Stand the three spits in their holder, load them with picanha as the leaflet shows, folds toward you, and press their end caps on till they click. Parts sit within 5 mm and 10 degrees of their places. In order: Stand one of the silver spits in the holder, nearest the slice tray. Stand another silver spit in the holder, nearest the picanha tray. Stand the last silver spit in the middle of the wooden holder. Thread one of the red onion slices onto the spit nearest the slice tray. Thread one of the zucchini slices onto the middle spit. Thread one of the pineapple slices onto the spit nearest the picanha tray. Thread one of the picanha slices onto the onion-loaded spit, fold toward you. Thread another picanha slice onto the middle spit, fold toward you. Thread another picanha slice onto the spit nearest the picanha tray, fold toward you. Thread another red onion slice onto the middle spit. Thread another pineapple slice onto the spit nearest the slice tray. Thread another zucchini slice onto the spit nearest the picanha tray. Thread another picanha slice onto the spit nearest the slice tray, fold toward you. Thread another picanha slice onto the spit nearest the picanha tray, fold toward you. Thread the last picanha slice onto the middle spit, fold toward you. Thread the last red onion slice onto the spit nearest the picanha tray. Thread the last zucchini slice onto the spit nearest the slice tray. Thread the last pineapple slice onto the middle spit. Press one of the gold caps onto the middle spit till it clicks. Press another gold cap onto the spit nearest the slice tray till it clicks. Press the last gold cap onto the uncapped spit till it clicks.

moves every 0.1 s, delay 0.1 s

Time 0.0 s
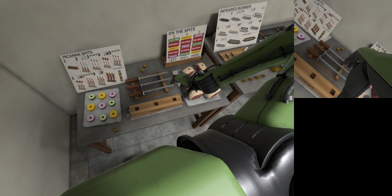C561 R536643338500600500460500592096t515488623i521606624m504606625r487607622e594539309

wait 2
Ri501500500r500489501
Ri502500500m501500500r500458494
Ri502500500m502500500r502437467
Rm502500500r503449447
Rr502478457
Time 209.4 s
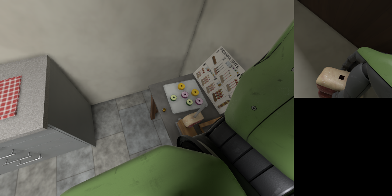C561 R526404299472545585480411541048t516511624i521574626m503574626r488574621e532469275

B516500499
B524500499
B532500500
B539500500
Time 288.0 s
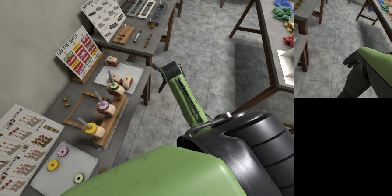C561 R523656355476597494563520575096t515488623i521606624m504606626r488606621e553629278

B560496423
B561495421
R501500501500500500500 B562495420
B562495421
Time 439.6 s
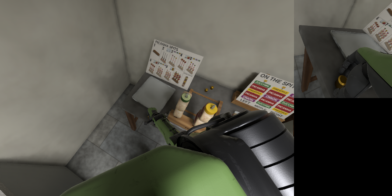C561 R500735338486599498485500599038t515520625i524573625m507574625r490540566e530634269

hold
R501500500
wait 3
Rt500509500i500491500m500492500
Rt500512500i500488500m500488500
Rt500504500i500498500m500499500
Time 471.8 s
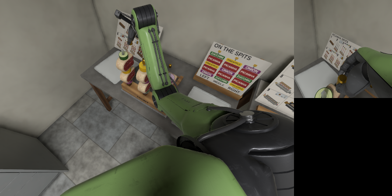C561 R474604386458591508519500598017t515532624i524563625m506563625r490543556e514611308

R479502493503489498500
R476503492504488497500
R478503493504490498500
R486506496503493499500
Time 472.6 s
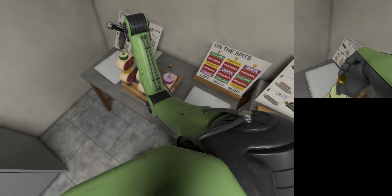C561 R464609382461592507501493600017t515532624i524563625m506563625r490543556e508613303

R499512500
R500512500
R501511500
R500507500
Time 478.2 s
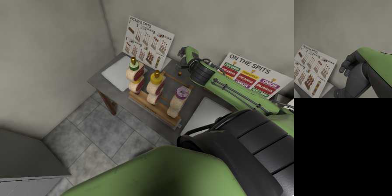C561 R536620369473583549531459586040t515519625i524574625m507574625r490540566e601598273

B566501518
B568501519
B568501519
B566501519
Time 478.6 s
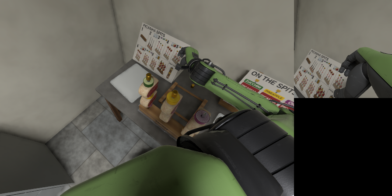C561 R536620369473583549531460586040t515519625i524574625m507574625r490540566e601598272

B564501518
B560501516
R500499499 B555501515
B547501513
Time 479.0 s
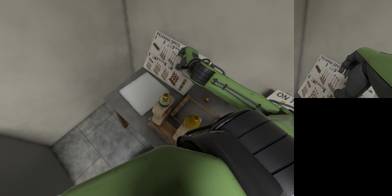C561 R537620369473583549531460586040t515519625i524574625m507574625r490540566e601598273

B539501510
B531501507
B521500505
B511500502
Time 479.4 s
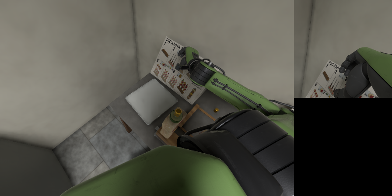C561 R537620368473583549531460586040t515519625i524574625m507574625r490540566e600597275

hold
hold
hold
hold
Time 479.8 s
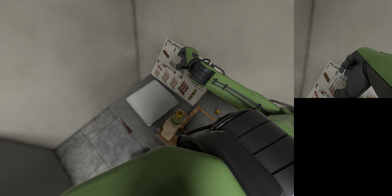C561 R536620369473583549531459586040t515519625i524574625m507574625r490540566e599597277

hold
hold
hold
hold
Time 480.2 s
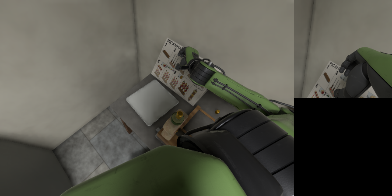C561 R536620369473583549531459586040t515519625i524574625m507574625r490540566e600597276

R505512499498500500500t500501500m500499500
R512527498495500499500
R521541496493500499500
R526549493492500499500
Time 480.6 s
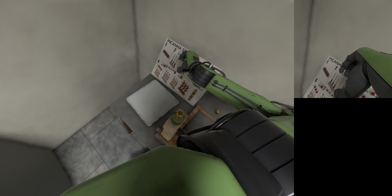C561 R540628368474585545530463588039t515520625i524574625m506573625r490540566e601597275

R530553490491500500500
R532554486491499500500
R534552483491499501500
R536549481492500502500
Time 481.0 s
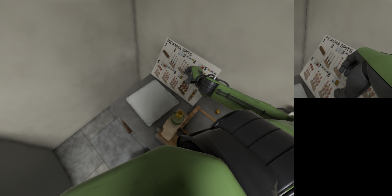C561 R553651363473591533529475592039t515520625i524574625m506573625r490540566e604595269

R538546478492501502500
R539545475492501502500
R541542472493501503500
R543538471493502504500
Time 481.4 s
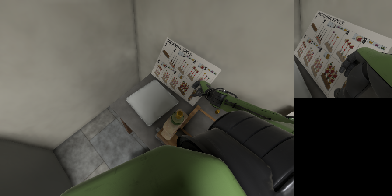C561 R570672353470593522531487594039t515520625i524574625m506573625r490540566e606593263

R547534472494503504500
R550530474495504503500
R554526478497506503500
R557522481498508503500
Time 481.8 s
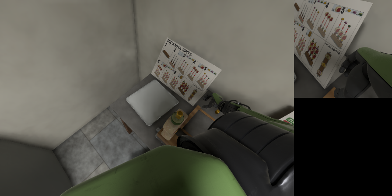C561 R591686341466592516536497593039t515520625i524574625m506573625r490540566e607592258

R558517481499509503500
R557514479500509502500
R548511480500508502500
R535508483500507501500
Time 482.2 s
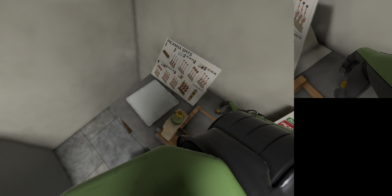C561 R616693332464591520548500588039t515520625i524574625m506573625r490540566e605595256

R519504491500505500500
hold
R500501500
hold
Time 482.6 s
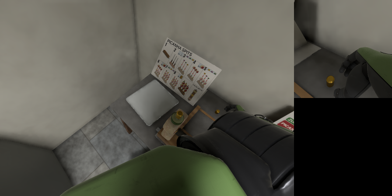C561 R623695329464591522553500585039t515520625i524574625m506573625r490540566e604598256

R498501502500501500500
R493505510500506500500
R487511518500512500500
R486515518500513500500
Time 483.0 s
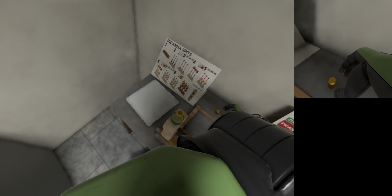C561 R621697332465591525558500581039t515520625i524574625m506573625r490540566e603599256

R489516513500511500500
R495517506500509500500
R499516501500507500500
R500510500
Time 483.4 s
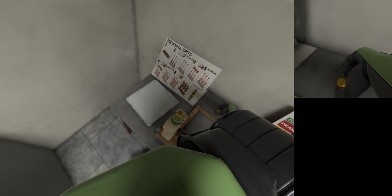C561 R617704336470590530570500571039t515520625i524574625m506573625r490540566e597607258

hold
R500500500
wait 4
R500500499
hold
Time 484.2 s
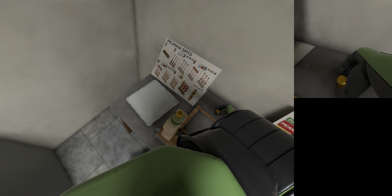C561 R618705336470590530571500570039t515520625i524574625m506573625r490540566e594609259

hold
hold
Rt500509500i500493501m500492501
Rt500512500i500489501m500489501
Ri500489500m500493500
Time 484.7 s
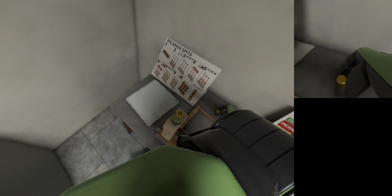C561 R618705336470590530571500570031t515524625i524570626m507569626r490540566e594609259

Rm500495499
Rt500501499i499499499
Rt500505498i499498499m500495498r500500499
Rt501510497i499496499m499494498r500500497
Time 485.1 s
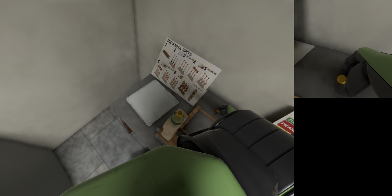C561 R618705336470590530571500570019t515529625i524563625m507563626r490540566e594609259

hold
R500493501500498499500t501510497i500495499m500494498r500500497
R500482502500495499500t500510497m500494498r500500497
R497474510499494496500
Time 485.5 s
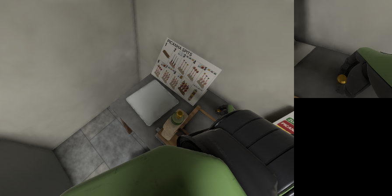C561 R618703336470591530570500572017t516531624i524562625m506563625r490540562e595609258

R491472522497496491500r500500497
R484469531496499485500
R479464535495502480500r500501497
R476457531494503478500
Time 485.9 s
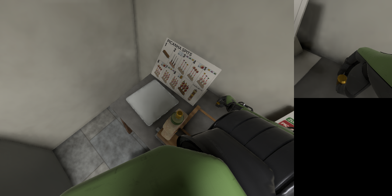C561 R613691347485596524566492575017t515531624i524562625m506563626r490541559e602600260

R475450523494504478500
R475444512494505479500r500501499
R475441502494506480500
R475439493493506481500
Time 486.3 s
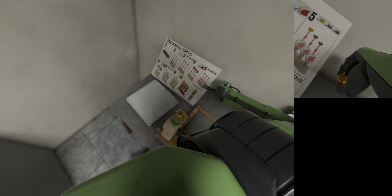C561 R604668354518597515566477572017t515531624i524562625m506563626r490542557e604594267

R477440485493507482500
R482446481494507485500
R487457480495505488500
R492472485496503492500
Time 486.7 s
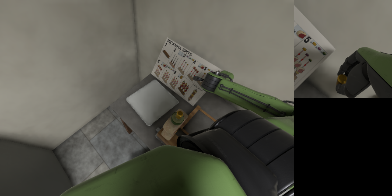C561 R596644348542591505565466568017t515531624i524562625m506563626r490542556e606590272

R497488493
hold
hold
R500500500500501500500
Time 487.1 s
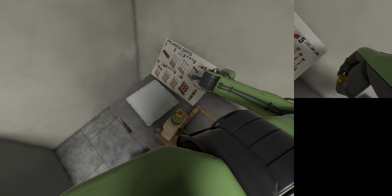C561 R594638345547588501565465568017t515531624i524562625m506563626r490542556e606588274

hold
B498500499
B492500494
B484500488
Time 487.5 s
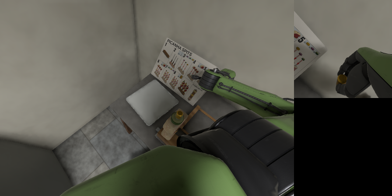C561 R595638345547588501565465567017t515531624i524562625m506563626r490542556e606588274

B475500481
B466501475
R501499497 B459501469
B452502466
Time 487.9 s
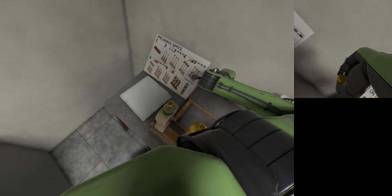C561 R595639344547588501565465567017t515531624i524562625m506563626r490542556e604588277

B446502462
B441502458
R501499498 B437503455
B433503452
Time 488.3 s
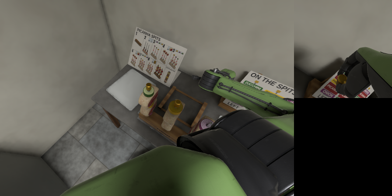C561 R595639344547588501565465567017t515531624i524562625m506563626r490542556e603588279

B431503452
R499499499 B430503451
B431504449
B432503451
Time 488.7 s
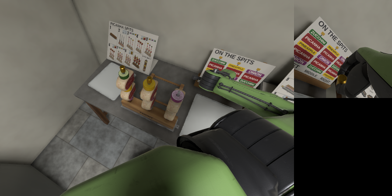C561 R595639345547588501565465567017t515531624i524562625m506563626r490542556e603588279

Rt499509498i499495499r500501499 B434503454
B436503456
B441503457
B446502463
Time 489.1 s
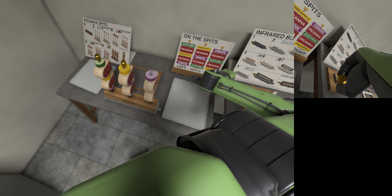C561 R595639345546589501565465567017t515530624i524562625m506562625r490543556e603588279

B453502468
B460502472
B467501476
B475501484
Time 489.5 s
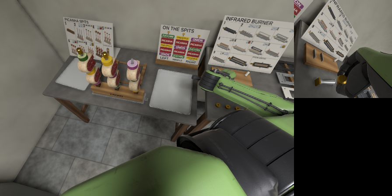C561 R595639345546589501565465567017t514530624i524561625m506562625r490543556e604588277

R498499502 B483501489
B492501494
hold
hold
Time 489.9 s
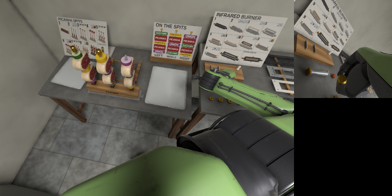C561 R594638345546589501565465567017t514530624i524561625m506562625r490543556e605588275

hold
hold
R488504502500500505500 B500500500
R473509508499500510500
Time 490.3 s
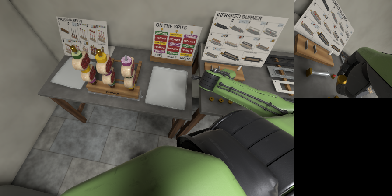C561 R594639345546589501565465567017t514530624i524561625m506562625r490543556e606588274

R458512514499499515500
R447512519499498517500
R442507521500496518500t501510497
R440502521500494517500
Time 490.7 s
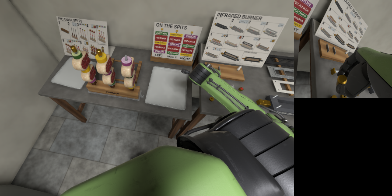C561 R574644351524597500570483569017t514530624i524561625m506562625r490543556e594605275

R440497521501492516500
R440492522501492515500
R440488521502491514500
R440484519503490513500
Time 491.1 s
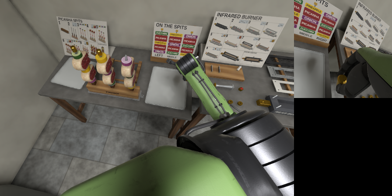C561 R547642361501600502564498577017t515531624i524562625m506563625r490543556e574619282

R441480518503490512500
R442476517503490512500
R443473515504489511500
R444471513504489510500
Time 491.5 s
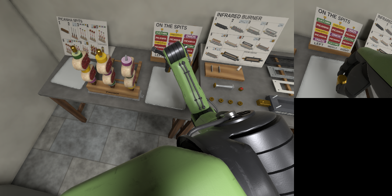C561 R521632369483598505551505586017t515531624i524562625m506563625r490543556e553624291

R445467511505489510500
R446464509505488509500
R447462507505488508500
R450462505506489508500
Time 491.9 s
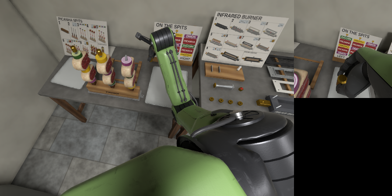C561 R497618373468595507535504594017t515531624i524562625m506563625r490543556e534622298

R458466502505490507500
R469473500504492505500
R483485500
R495495500501499501500
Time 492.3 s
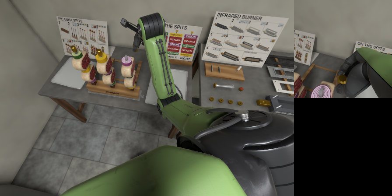C561 R481604375459591509522500598017t515531624i524562625m506563625r490543556e519617303

hold
hold
hold
hold
R499501500
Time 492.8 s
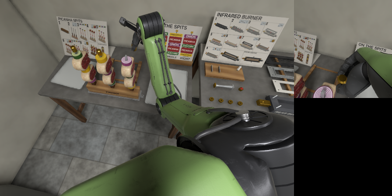C561 R480604375459591509521500598017t515531624i524562625m506563625r490543556e518616303

Ri499495498
R500500500500500500500
hold
hold
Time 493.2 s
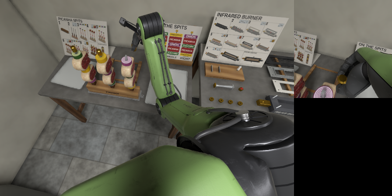C561 R480604375459591509521500598016t515531624i524561625m506562625r490543556e518617303

R489500497501493498500
R478501495502487495500
R474502495502485495500
R477504495502487496500
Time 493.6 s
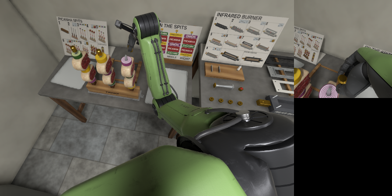C561 R474605373462592506509498600016t515531624i524561625m506562625r490543556e514616302

R485506496501492497500
R494509498500496499500
R498510499
R499511499
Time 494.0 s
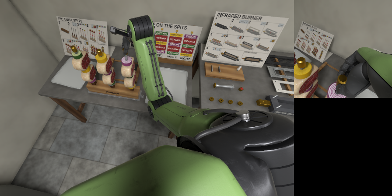C561 R469608372465594503498496600016t515531624i524561625m506562625r490543556e510616300

R500512500
R500513500t501506499i499497499m500495498
R500512500
R500511500
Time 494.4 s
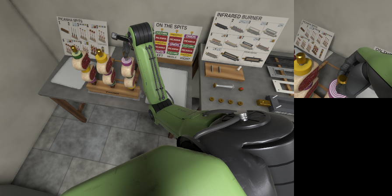C561 R469613372465594503498496600017t515530624i524562625m506562625r490543556e511619297

R500506500t500508498m500496498r500500501
hold
R500500500t499509498m500496499
R500498500t499510498i499496499m500495499
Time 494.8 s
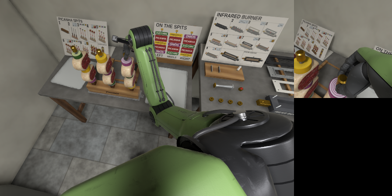C561 R469615372464593503498496600017t516530624i523561625m506562625r490543556e511620296

R500497500t500511497r500500499
R500498500t499507498i499497499m500496499
hold
Rt500508498i500496499m500495498
Rt500507498i500497499m500496498
